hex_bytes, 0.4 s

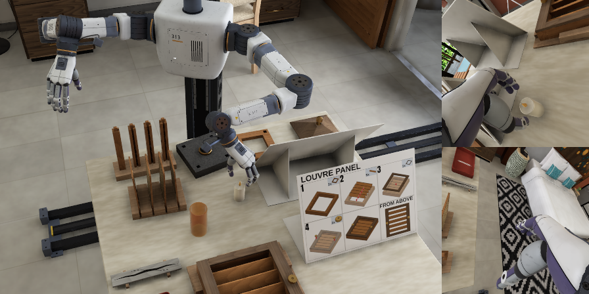R -469 992 1258, 0 100 0, -21 0 -98, 96, tips 15 -12 123, 21 106 124, 4 106 125, -13 107 122, -28 104 102. L 87 1256 1157, 0 100 0, -84 0 54, 56, tips 15 -11 125, 24 -82 125, 6 -83 125, -10 -40 66, -22 -39 60. Base. Camera 2125, 1 69 72, 100 -2 0

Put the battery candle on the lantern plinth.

8008008008008008000008008008008008008008008008008008008008008008007FC8029A38008008007CA7FF7BB7F98008288008008287FC8008007F3800800800800800800
